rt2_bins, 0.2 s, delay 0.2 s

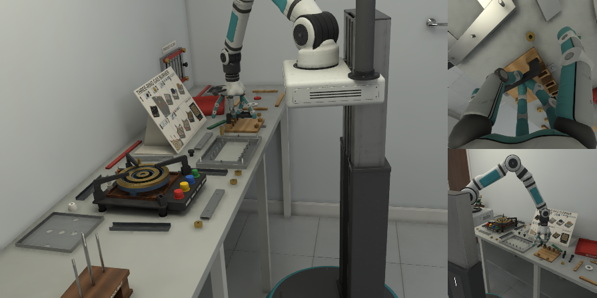R 371 -420 81, 0 0 -100, -18 -98 0, 9, tips 0 -12 147, 89 -29 146, 7 10 147, -7 10 147, -91 -30 145. Base. Camera 202 1596 735, 11 -92 -37, -99 -8 -8

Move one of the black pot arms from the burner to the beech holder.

0 134 140 146 128 128 131 226 128 126 128 138 125 122 129 129 128 126 130 128 118 124 122 128 128 128
